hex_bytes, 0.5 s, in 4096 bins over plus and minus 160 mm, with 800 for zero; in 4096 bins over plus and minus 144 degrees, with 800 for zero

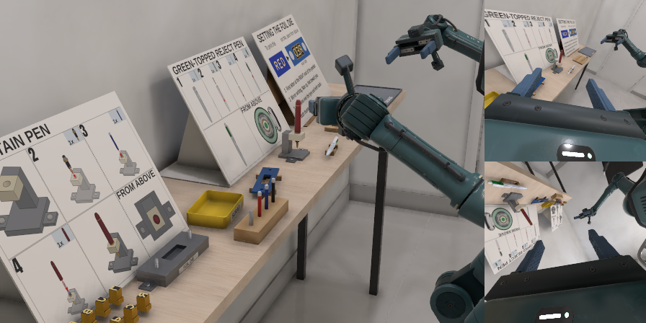R 423 348 1759, -53 22 -82, 78 -26 -57, 86. L 182 345 1270, -8 17 98, 100 0 8, 87. Camera 579, 0 34 94, 100 0 0

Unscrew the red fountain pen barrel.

6D6653AFF82D8429AD9097068769777CB7C49A67E3
